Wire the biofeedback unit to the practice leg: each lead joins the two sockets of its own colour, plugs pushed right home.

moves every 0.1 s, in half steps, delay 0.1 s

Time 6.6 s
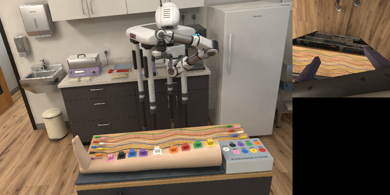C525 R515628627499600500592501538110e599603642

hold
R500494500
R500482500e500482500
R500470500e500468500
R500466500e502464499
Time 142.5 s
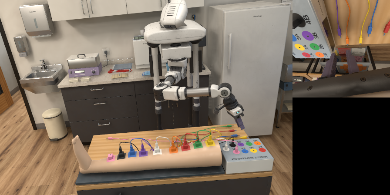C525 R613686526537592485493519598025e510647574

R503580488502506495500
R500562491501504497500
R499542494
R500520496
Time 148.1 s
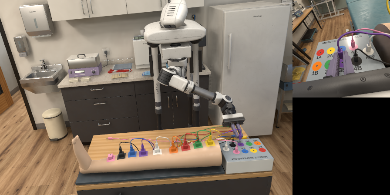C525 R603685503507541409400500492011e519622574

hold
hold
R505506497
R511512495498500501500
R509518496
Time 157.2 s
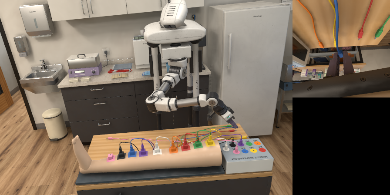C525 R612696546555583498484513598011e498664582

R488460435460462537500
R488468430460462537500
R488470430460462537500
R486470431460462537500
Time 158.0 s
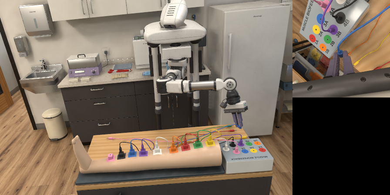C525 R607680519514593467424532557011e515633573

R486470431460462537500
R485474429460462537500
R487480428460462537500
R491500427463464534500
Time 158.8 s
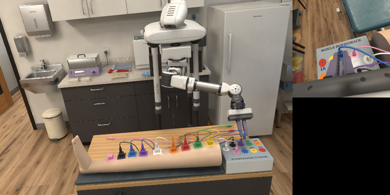C525 R603677490500569428400502502011e522626572

R501538493
R500520500
R498508501500500500500
hold
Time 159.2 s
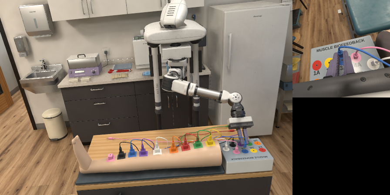C525 R603685488500567426400500500011e523630571

hold
R504504505
R510512506498500501500
R508518507
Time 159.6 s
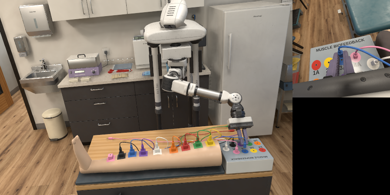C525 R603685488500567426400500500011e523631571

R504518503
R500520500
R502522499502500499500
R502520499
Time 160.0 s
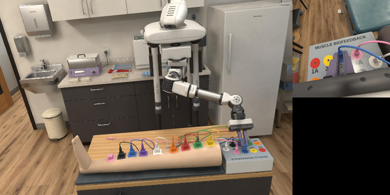C525 R604689489500567425400500500011e524632571

hold
hold
hold
R499520498503500501500
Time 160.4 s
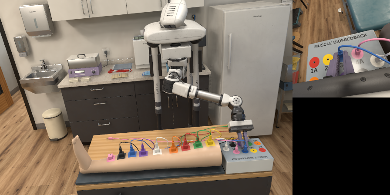C525 R604690489500567426400500500011e524633571

R500534496504500500500
R500544496505502502500
R499548494507502501500
R499544494
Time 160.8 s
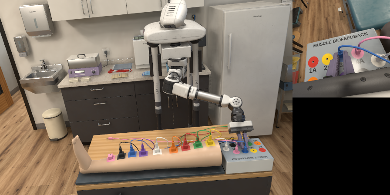C525 R604692489500568426400500500011e524635570

R499542494
R498528496504500500500
R499512498502500499500
R497504499500500500500
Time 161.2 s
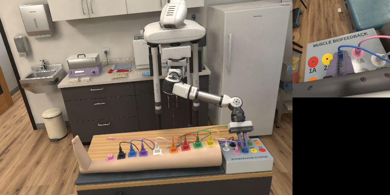C525 R604692489500567426400500500011e524635570

R498498501
hold
hold
R500498500500502500514
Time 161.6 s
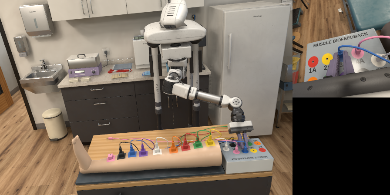C525 R604692489501567426400500499011e523635570

hold
hold
hold
hold
hold
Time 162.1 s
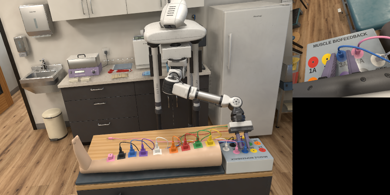C525 R604692489500567426400500500025e524634570

hold
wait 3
R500492509
R499478525
R500458545504504498500
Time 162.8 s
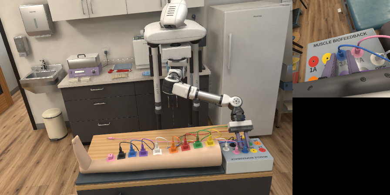C525 R604691490500567426400500500025e523634570

R499444565513510489500
R500446573523520480500e483464511
R502456568535530472500e486482507
R504468558543536466500e492502502
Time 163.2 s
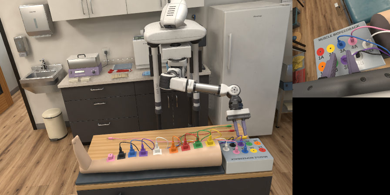C525 R604680503500575433401510510025e519628573

R502476550547538464500e489512501
R503480547546536462500
R503478547544536463500
R503480552545538465500
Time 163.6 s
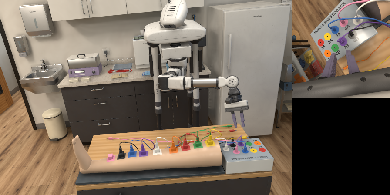C525 R605675514508591459413527541025e517629573

R505482556545538465500
R506484562544536463500
R506488571544536463500
R507494583544536463500
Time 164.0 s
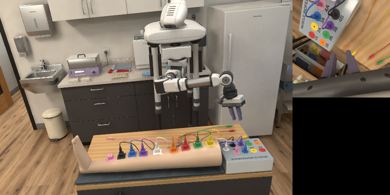C525 R606672526526595484436530571025e512635574

R511502599543536466500
R515512613540534467500
R518520623535528472500e450572529
R518530623529522477500e457572530
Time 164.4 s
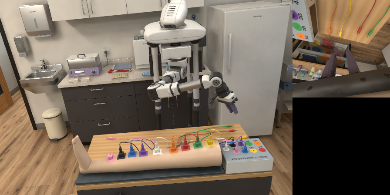C525 R609673547547588501463519591025e501645578

R518538618525520479500e462566532
R517552603521518483500e467568532
R513562581517514485500e474570533
R508574554514510487500e481568534
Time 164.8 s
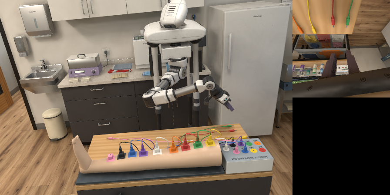C525 R612682569560580508478507597025e493659584

R506586530511508490500
R503588516508506494500
R503584505505504496500
R500570500503502496500
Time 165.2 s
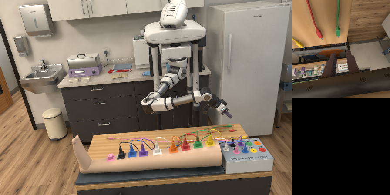C525 R613699576565575510484501599025e489673591

R499552498504502498500
R500530500
R500512500
hold
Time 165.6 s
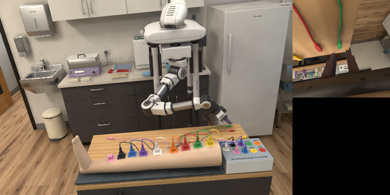C525 R613709576566574511485500599025e488680595

hold
hold
R500510500
R501520502
R500522500500502500500
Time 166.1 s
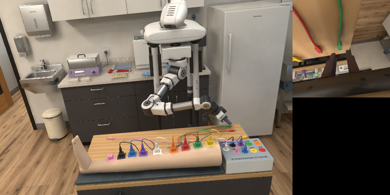C525 R613710576566574511485500599025e488680595

R500520500
R500518500
R500514500
R500508500
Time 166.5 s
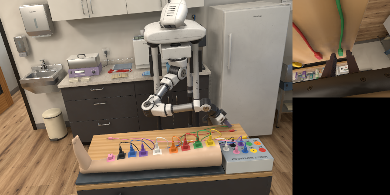C525 R613714576566574510485500599025e488682597

R500504500
hold
R500500500500500500475
hold
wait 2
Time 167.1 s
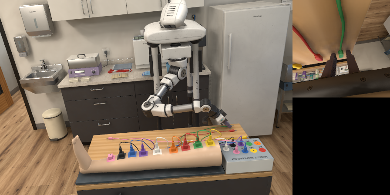C525 R613715576566574510485500599025e488683597

hold
hold
hold
hold
R500478500495496503500
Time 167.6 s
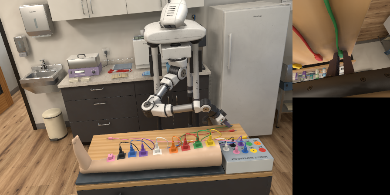C525 R613715576566574510485500599011e488683597

R500452500489490505500
R500422496483484511500
R498408487475478517500
R499410465465470524500
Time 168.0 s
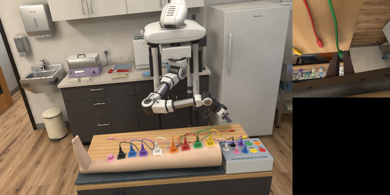C525 R613703575561579508477508597011e489675592

R499426443460464526500
R500444427456460528500
R498460419454460529500
R498468414454460529500
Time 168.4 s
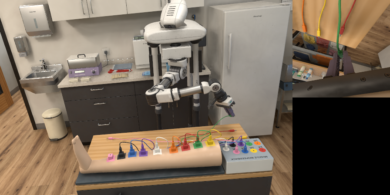C525 R613689563544590497450527582011e497654581

R499472411454460529500
R500472413454460529500
R498472414452460530500
R498470414451460528500
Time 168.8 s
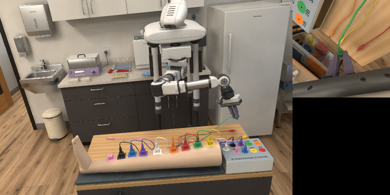C525 R612682545528593478423535553011e507639576

R497470412453460527500
R497470412454460529500
R498472414454460529500
R498474414452460530500
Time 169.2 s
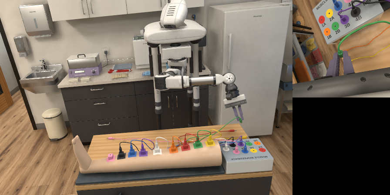C525 R612676527518587454406529517011e512629575

R500478413453460527500
R503496414457462526500
R507520419462468523500
R510546437474478515500
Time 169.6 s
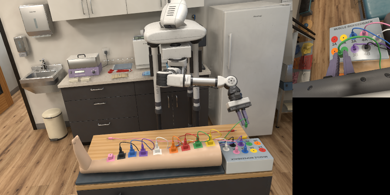C525 R612672511517575436402512487011e515625575

R508560461486488507500
R504554480495494503500
R501540493
R502520499
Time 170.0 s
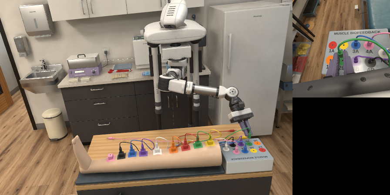C525 R613682502519568429403501475011e517630573

hold
hold
hold
R503508505498500501500
R505514511
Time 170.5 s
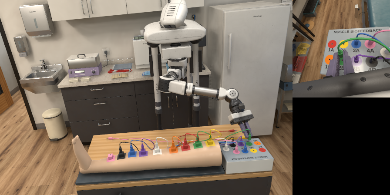C525 R613685501519568429403501475011e517632572

R506518508
R504518503
R500522500
R500522500
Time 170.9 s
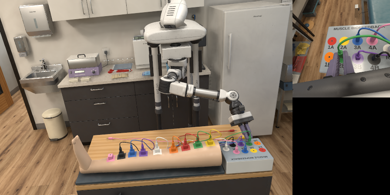C525 R614689503519567428403501475011e518634572

R500516500
hold
hold
hold
R501516497503500501500
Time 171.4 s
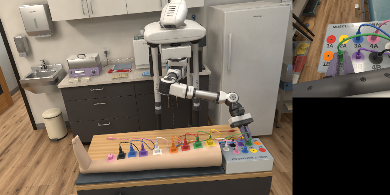C525 R614691503519567428403501475011e518636572

R500530496505500502500
R500538496505500502500
R502538495505500502500
R502542495
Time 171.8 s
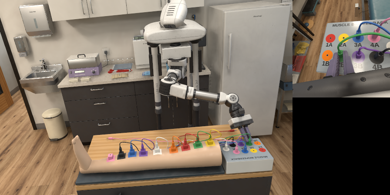C525 R614692503519567428403500474011e519637571

R500538496
R500524496507500501500
R499510498504500500500
R500502500502500499500
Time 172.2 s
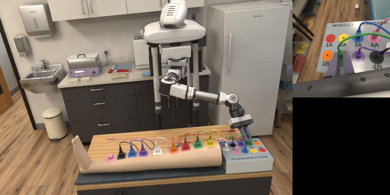C525 R614693503519567428403500474011e519637571

R500496500e496492502
R500494500e498492501
Re498494501
hold
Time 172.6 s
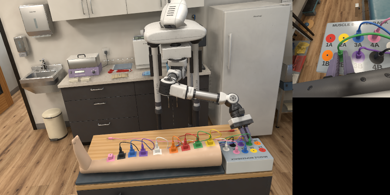C525 R614692503519567429403500474011e518636572

hold
R500500500
R498506501
hold
R498506501500500500514
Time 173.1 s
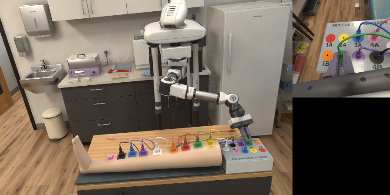C525 R614692503519567428403501474011e518636572

R500504500
R500502500
hold
hold
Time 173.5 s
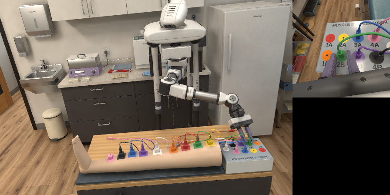C525 R614693503519567428403501474025e518637572

hold
R499498503
R494486516
R492470533500502500500
